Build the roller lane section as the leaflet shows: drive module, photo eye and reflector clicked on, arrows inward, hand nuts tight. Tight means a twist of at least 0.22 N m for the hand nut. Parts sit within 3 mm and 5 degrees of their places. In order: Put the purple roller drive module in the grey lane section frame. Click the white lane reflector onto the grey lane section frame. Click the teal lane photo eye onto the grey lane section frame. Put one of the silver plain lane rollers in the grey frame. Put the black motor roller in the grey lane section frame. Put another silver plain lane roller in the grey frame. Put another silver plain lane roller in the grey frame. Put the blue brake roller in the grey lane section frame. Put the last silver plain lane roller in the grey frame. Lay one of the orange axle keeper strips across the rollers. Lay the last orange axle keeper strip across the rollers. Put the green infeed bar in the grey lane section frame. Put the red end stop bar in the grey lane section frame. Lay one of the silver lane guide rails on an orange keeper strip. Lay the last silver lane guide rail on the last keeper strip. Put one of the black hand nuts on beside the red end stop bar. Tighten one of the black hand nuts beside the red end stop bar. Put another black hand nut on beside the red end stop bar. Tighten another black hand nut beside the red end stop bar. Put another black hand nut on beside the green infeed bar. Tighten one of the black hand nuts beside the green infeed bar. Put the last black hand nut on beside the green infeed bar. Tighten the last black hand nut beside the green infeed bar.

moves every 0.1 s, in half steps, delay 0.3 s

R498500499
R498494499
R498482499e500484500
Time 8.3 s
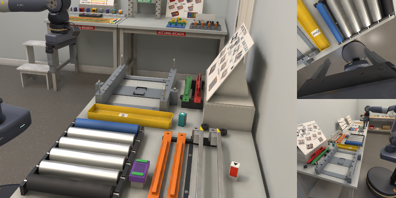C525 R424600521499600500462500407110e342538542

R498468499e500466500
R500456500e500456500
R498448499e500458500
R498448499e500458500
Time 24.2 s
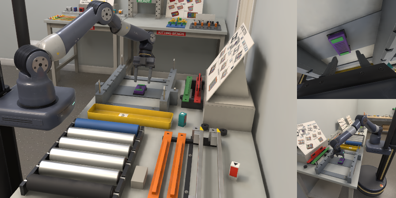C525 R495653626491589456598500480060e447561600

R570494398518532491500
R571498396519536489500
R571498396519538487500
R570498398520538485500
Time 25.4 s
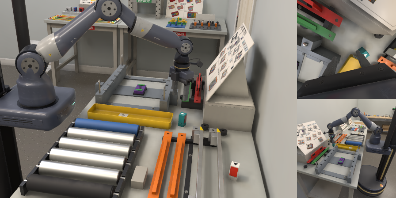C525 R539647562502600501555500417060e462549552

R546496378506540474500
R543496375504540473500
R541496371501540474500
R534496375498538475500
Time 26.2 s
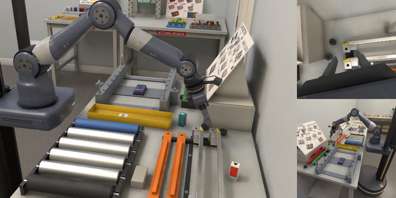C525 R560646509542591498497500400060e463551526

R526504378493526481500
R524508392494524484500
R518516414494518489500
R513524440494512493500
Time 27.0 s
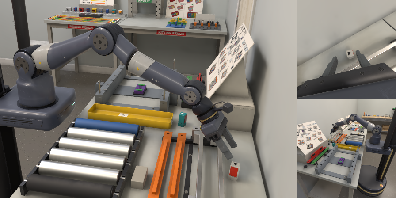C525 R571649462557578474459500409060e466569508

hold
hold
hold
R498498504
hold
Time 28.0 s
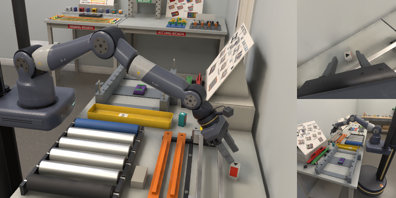C525 R572651460558577473458500409060e467571508

R508538493
R510538493
R510536493
R507528494
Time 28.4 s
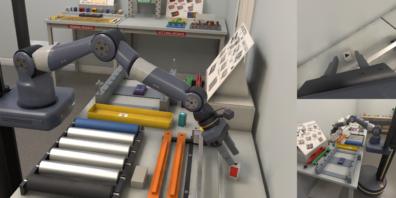C525 R573654459557577471455499411049e468574508

R504514497
hold
hold
R497498501500500500460
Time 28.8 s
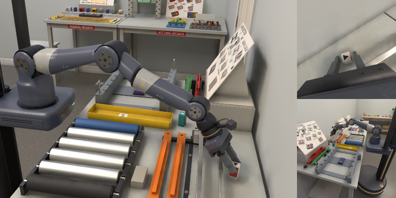C525 R575662458556577471455499411042e470583507

R497498501500500500460
R498498499500500500460
hold
hold
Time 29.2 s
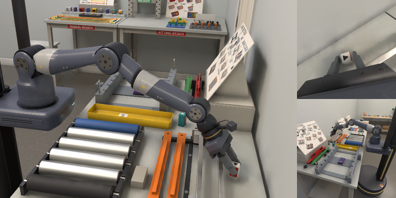C525 R575662458556577470455499411037e470584507

hold
R497494501
R497474501
R499446502
R499422502
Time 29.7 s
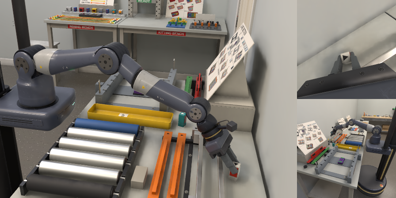C525 R575662458556577470455499411026e470584507

R497412501
R497422501
R497440501
R500468500
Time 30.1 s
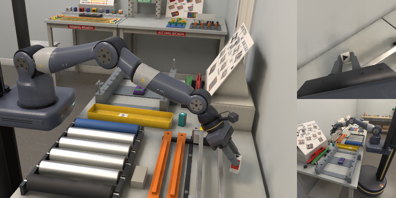C525 R575652458556577470455499411026e469578507

hold
hold
R497498501
B500501500
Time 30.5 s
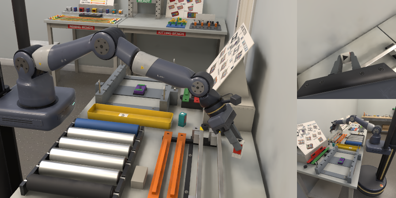C525 R575640458556577470455499411026e467572508

B500508500
B500522500
B500537499
R498496508498500499500 B499548498
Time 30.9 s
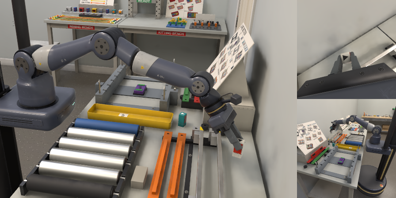C525 R575640458556577470455499411026e467572508

B499555498
B499557499
B499554499
B499548499
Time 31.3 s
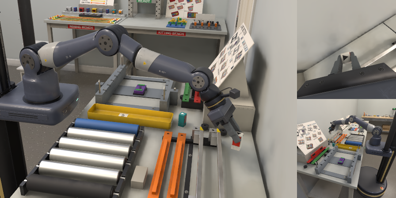C525 R577640472556577470454499411026e469571522

B500536499
B500522500
R498500495
hold
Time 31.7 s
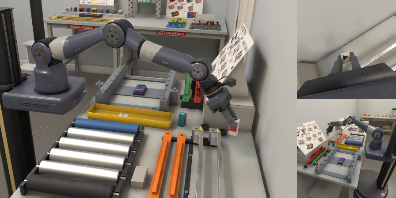C525 R580640492556577470454499411026e473571545

hold
hold
hold
hold
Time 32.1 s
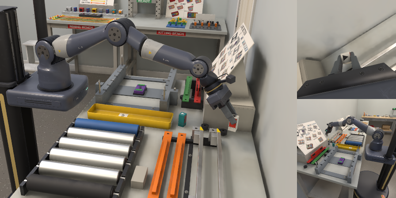C525 R581640499556577470454499411026e474572550

hold
R483488517500504500500
R466478535500510500500
R448476555500518500500
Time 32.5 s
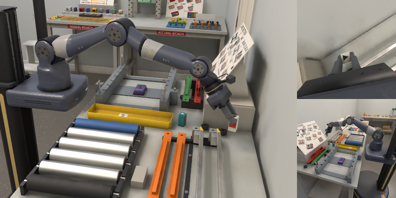C525 R581640499556577470454499411026e474572550

R435486569500526500500
R428492579500530500500
R424496582502534501500
R425498580502536501500
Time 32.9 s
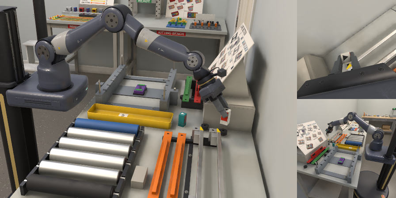C525 R573636508553577464446499416026e470560555

R429498581500538500500
R435500582500540500500
R441500583500540500500
R448500584499540502500
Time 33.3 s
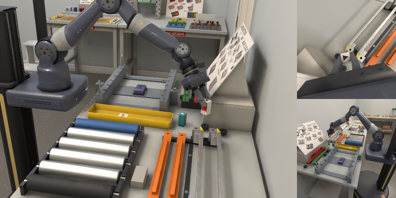C525 R560636523545577454429500430026e464544567

R452500588501540503500
R458498591502540501500
R464498596500540500500
R470500601500540500500
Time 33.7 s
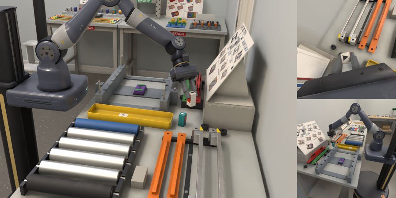C525 R547636541530576443412499453026e462539580

R475500605500540500500
R477500606502538501500
R480500608502534501500
R484502605502530501500
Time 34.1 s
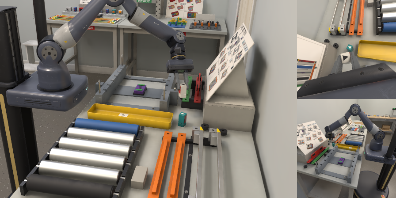C525 R539635564510576436401500484026e463541592

R485504599500528500500
R488506578500520500500
R490508555500514500500
R493504525
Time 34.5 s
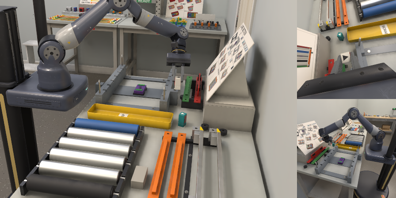C525 R535636587495576436400500508026e466548604

R497500505
R498498499502500501500
hold
R498500499
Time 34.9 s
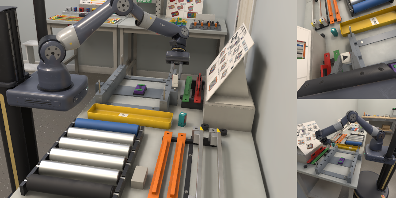C525 R534637597489576436401500517026e468554610

R498506499
R499514497499498502500
R497518496
R496518498
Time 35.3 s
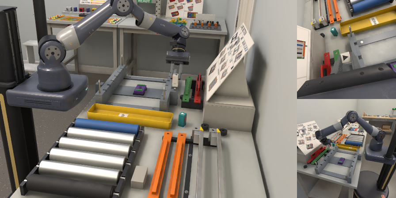C525 R534637597488576437401499517026e469554610

R496510498
hold
hold
hold
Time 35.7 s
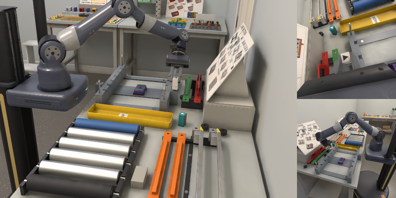C525 R534641597488576436401498516026e470556611

hold
hold
R497496496
hold
R497498496
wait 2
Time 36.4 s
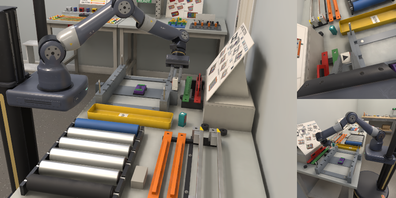C525 R534641597488576436401498516026e470556611

R497508496
R496518494
R497520492
R497520492
R497522492
R495520491
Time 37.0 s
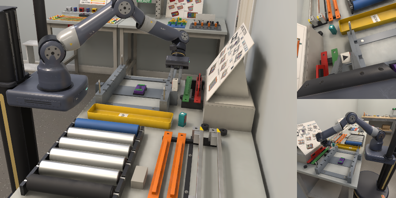C525 R534643597488576436401499516026e470556611

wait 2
R496508494
R497496496
R496494498
hold
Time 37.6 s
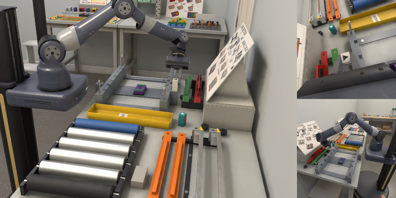C525 R534643597488576436401499516026e470557611

hold
R497494496500500500518
hold
hold
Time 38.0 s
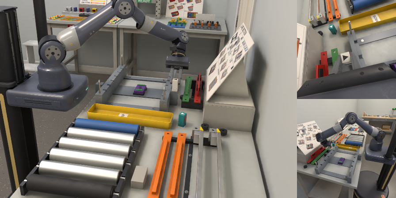C525 R534643597488576436401498516026e470557611

hold
hold
hold
R497486496
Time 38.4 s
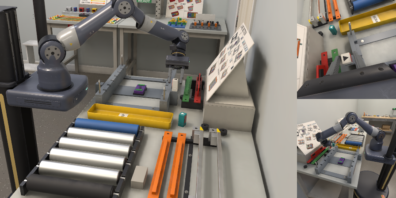C525 R534642597488576436401498516044e470556611

R498462495
R500448476505504498500
R500448447515510496500
R503464424524514496500
R505486418529516494500
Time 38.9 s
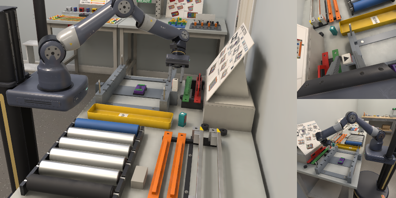C525 R534641597488576436401498516044e469555610

R505508423531516490500
R505516423532516488500
R504520427532518488500
R504524429530518488500
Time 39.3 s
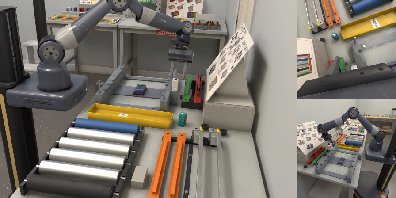C525 R535632583486585450403498525044e467547598

R507528428530516488500
R509530425529516485500
R508536422526516486500
R505544423524514487500
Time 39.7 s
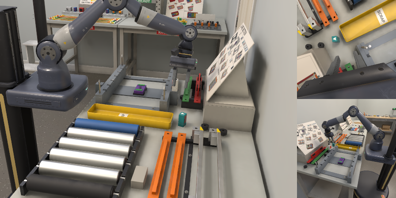C525 R536637567488596473407499537044e466544584

R506546436519510489500
R502544457512506493500
R500530480
R499516493501502498500
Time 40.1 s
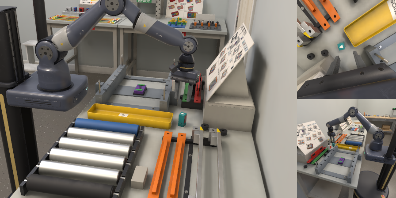C525 R539645551496600494412499548044e467547570

R498502499
hold
hold
hold
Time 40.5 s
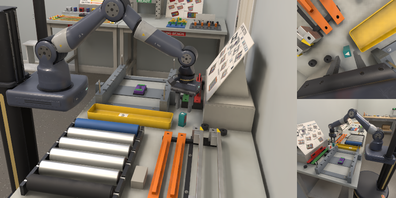C525 R539652545499600500414499551044e468551565

hold
R499498502
hold
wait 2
R496512503
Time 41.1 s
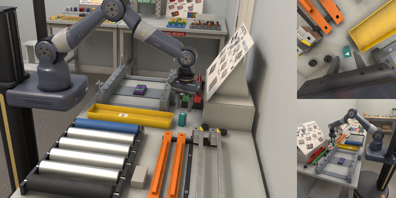C525 R539652545499600500414500551044e468551565

R496526505
R496536503
R498538499
R498536499
R498528499
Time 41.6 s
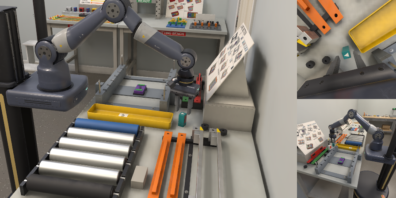C525 R539656546499600500414499551044e469552565

R497514501
hold
hold
R500498500
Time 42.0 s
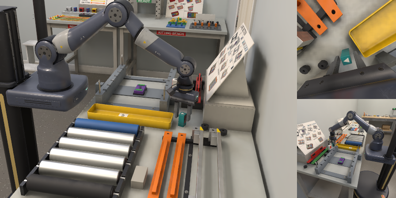C525 R539663546499600500414499551044e471556564

hold
R498500499500500500460
R498498499500500500460
R498498499500500500461
hold
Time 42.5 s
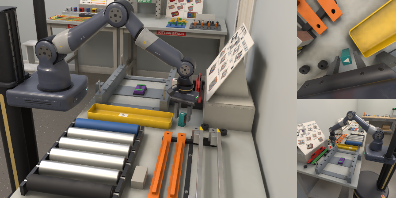C525 R539663546499600500414500551044e472557564

hold
hold
R497494501
R494474504
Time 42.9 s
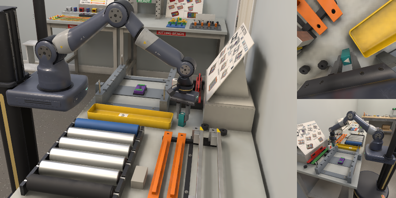C525 R539663546499600500414500551026e472557564

R488448507500498500500
R466432521
R445430536502496501500
R428438550500494500500
R416452556500492500500
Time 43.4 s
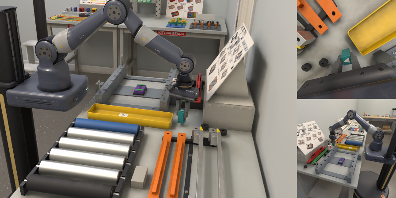C525 R538658547499600500414500550026e469553565

R409464561502492501500
R408474560501492503500
R409480563499490502500
R406482564500488500500
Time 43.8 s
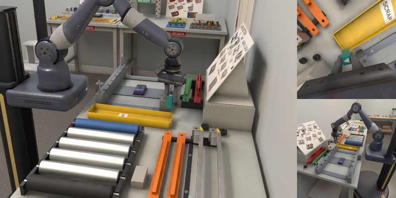C525 R526646555500600500412500547026e457536572

R405482566502488501500
R407484562502490501500
R409484563500490500500
R409484563499488502500
